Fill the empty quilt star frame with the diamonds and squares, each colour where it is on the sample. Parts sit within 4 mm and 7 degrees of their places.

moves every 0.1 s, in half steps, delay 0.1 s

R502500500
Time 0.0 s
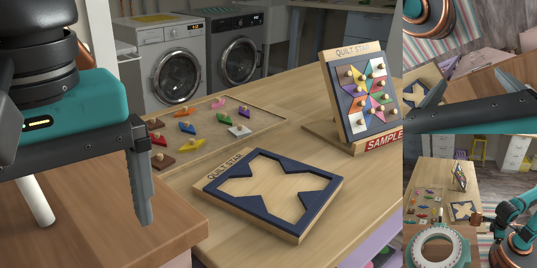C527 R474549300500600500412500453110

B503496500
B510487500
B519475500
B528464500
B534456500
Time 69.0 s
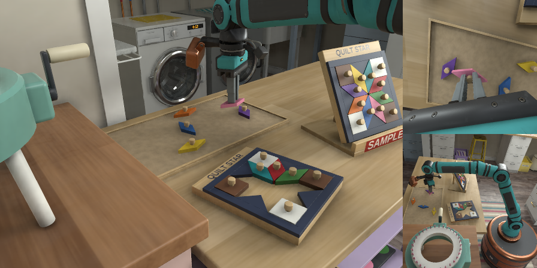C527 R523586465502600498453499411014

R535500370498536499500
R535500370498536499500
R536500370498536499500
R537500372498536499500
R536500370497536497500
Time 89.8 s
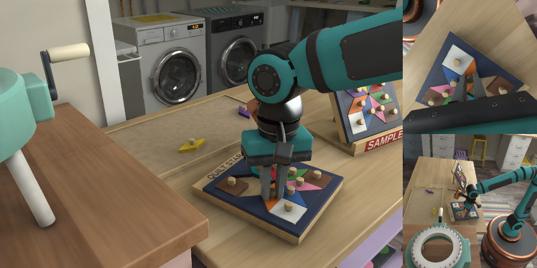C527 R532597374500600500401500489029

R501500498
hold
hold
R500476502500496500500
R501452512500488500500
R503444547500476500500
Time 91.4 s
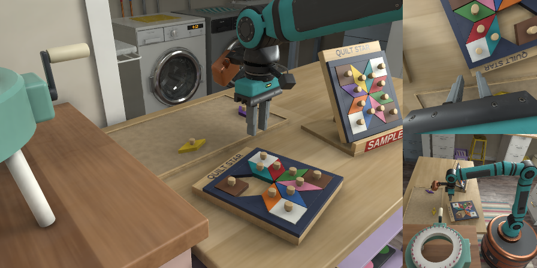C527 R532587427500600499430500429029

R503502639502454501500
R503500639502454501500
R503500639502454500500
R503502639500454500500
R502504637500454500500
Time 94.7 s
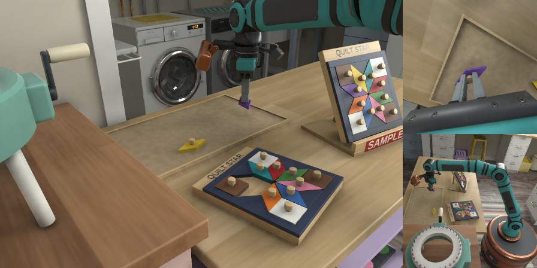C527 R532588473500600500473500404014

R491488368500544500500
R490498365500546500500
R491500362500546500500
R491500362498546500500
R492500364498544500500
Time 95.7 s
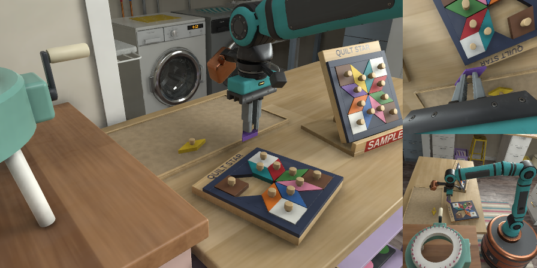C527 R528586416500600501418500443014

R492500364498544500500
R492500364498544500500
R491502370500546500500
R494506382500544500500
R494516409500538500500
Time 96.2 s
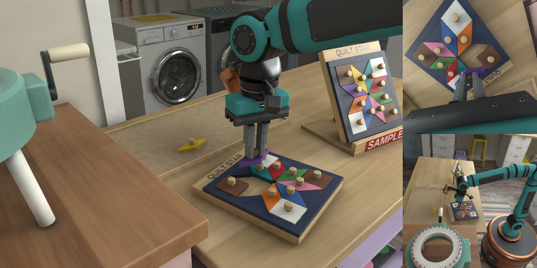C527 R526586388500600501404500473014

R497522437498528500500
R498520467498516500500
R501510485498508500500
hold
hold
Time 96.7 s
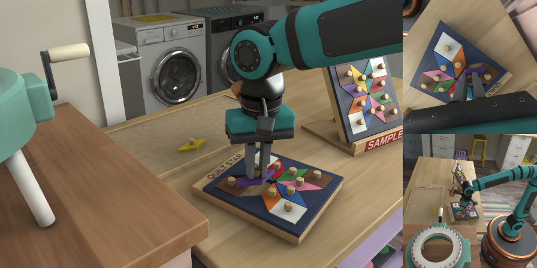C527 R525589380500600500401500486014

hold
R502516500
R502532500500500502500
R504538499
R502530500
R501520498
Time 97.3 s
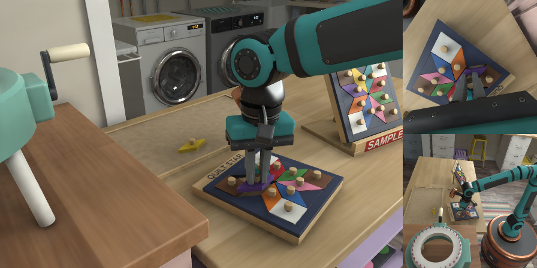C527 R525593380500600500401500486014

R500514498
R499510496
R500508498
R501506498
hold
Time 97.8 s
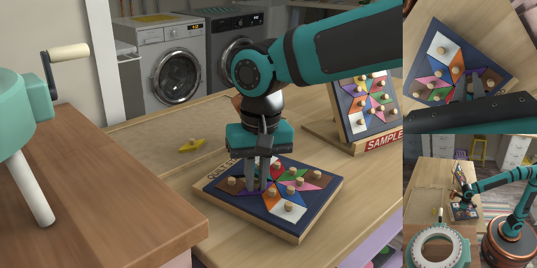C527 R525597380499600500401499486014

hold
R502502500500500500516
hold
hold
hold
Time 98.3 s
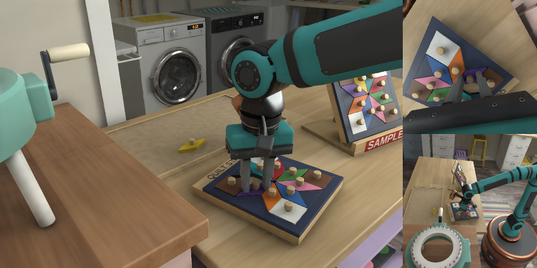C527 R525597379499600500401499486030

R501500498
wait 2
R500474502
R495452512500496500500
R477444541500492500500
R456458572500490500500
R438480601500488500500
R431494615500486500500
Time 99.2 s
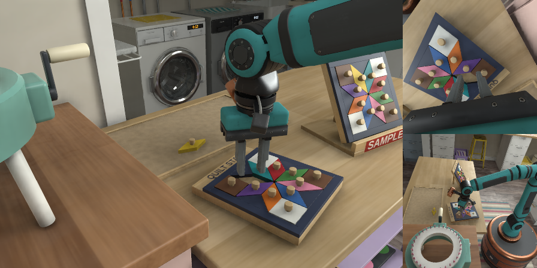C527 R520588387499600500402499482030

R428500620500486500500
R428500620500486500500
R428500620500486500500
R428502620502486500500
R431508615502486500500
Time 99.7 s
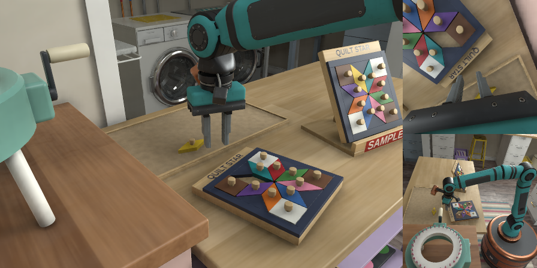C527 R505588413500600500404500472030

R439516603502488501500
R456530574500490502500
R475540543500492502500
R490532519
hold
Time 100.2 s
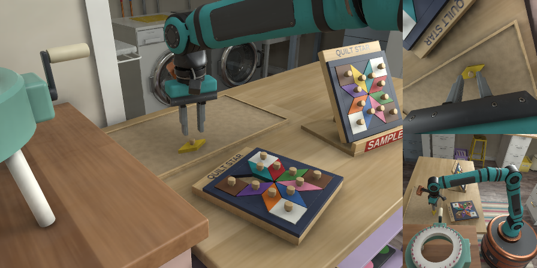C527 R494592430500600500407500464030

hold
hold
R503516497
R503530497
R503536497
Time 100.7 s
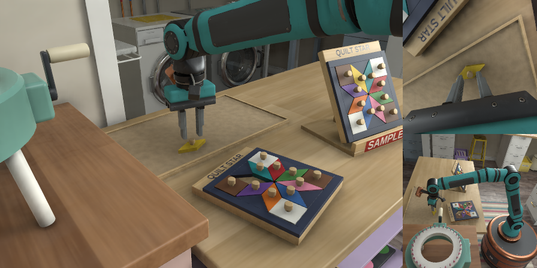C527 R494595431500600500407500463030

R501528498
R502516500
R502508500
hold
R502500500500500500471
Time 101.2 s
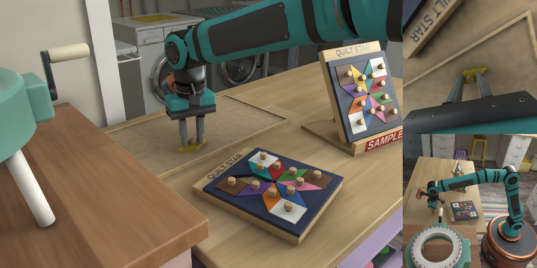C527 R494600431500600500407500464030

hold
hold
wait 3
R501480498500506500500
R503458497500512500500
R513436485502526501500
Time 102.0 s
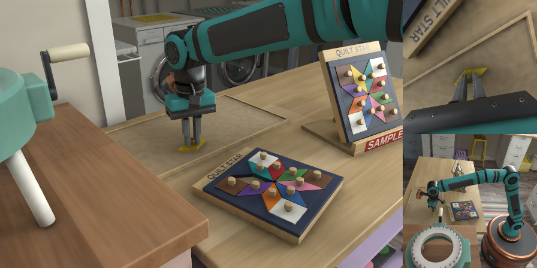C527 R494599431500600500407500464014

R524430470504538501500
R540442445505546503500
R552462428504548501500
R562484415502548501500
R565494410502548501500
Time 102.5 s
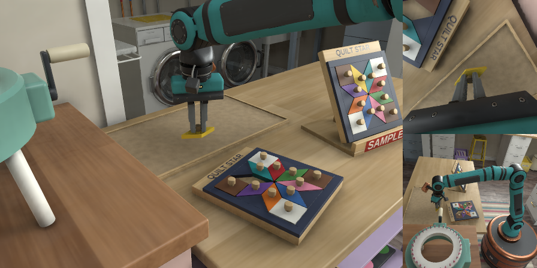C527 R499587423499600503400499490014

R567500410503548503500
R567500410503548503500
R567500410502548501500
R567500410502548501500
R564504415504548501500
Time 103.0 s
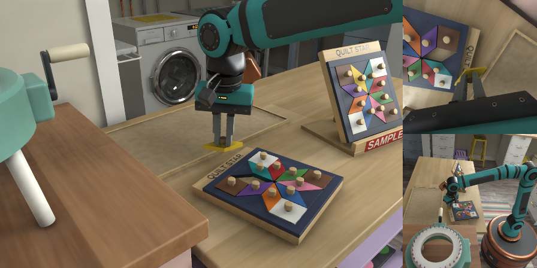C527 R513586404498600506404497526014

R557506422504548501500
R545516440502540501500
R531522460500530502500
R517520477500518500500
hold
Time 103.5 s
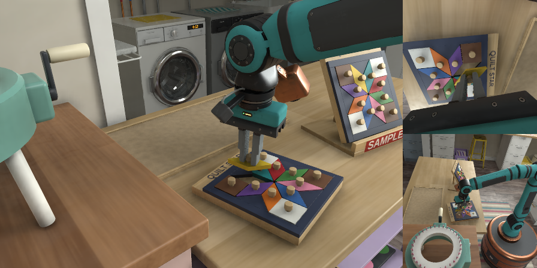C527 R524588389499600509417494555014

hold
hold
hold
R500514500500500502500
R500526502
R500530502
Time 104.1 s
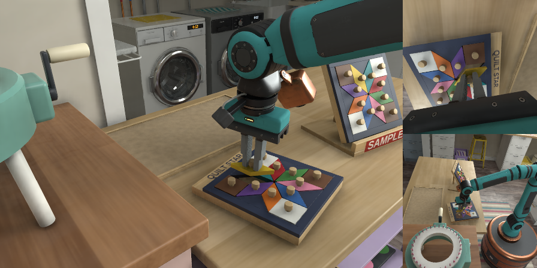C527 R524590388500600509419495558014

R500524500500500502500
R503514497
R505508495
R505506497498500500500
R502508500496500499500
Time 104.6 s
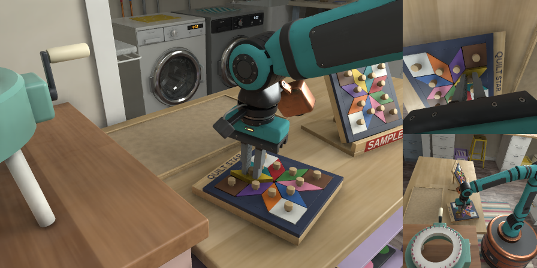C527 R524594388499600509419494558014

R500512502489500498500
R499514502484500500500
R500510500485500499500
hold
hold
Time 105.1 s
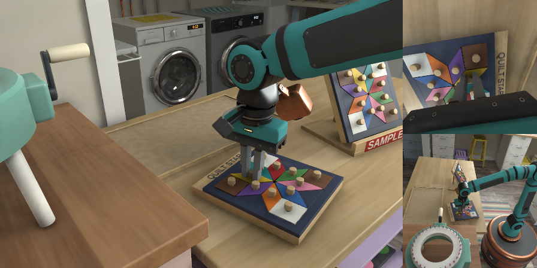C527 R524597389499600501419499559014

hold
hold
R502500500500500500516
hold
hold
hold
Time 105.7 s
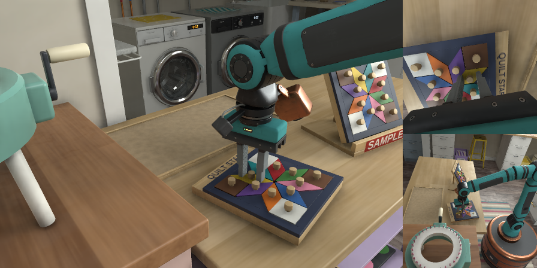C527 R524596388499600500419500559030

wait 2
R502476500
R502446500500500500540
R505410495500500500540
R512390489500500500538
R523384476
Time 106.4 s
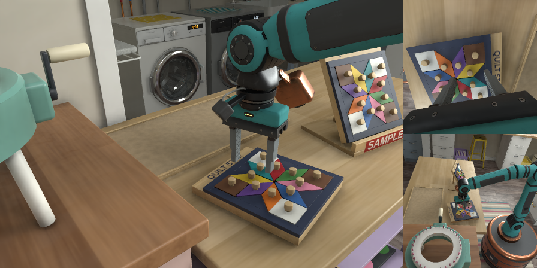C527 R525584388500600500419500559080

R533392465
R536412462
R531434468
R520462481
R510484489
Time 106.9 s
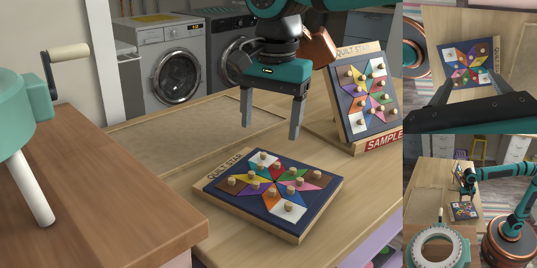C527 R530566382499600500419499559080

hold
hold
hold
hold
hold
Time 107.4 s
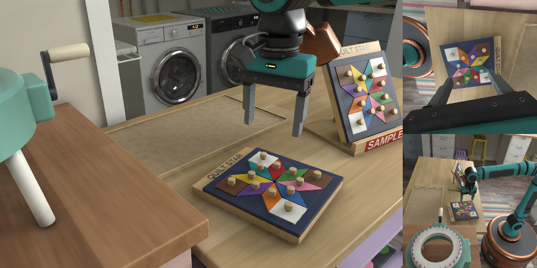C527 R531565381500600500419500559080

hold
hold
hold
hold
hold
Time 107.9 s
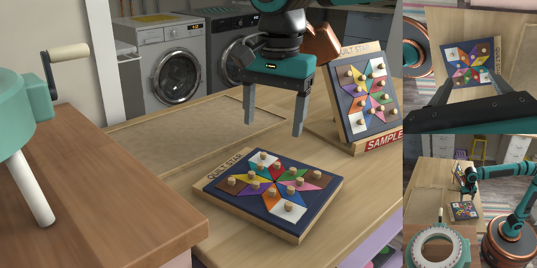C527 R531565381500600500419500559080

done
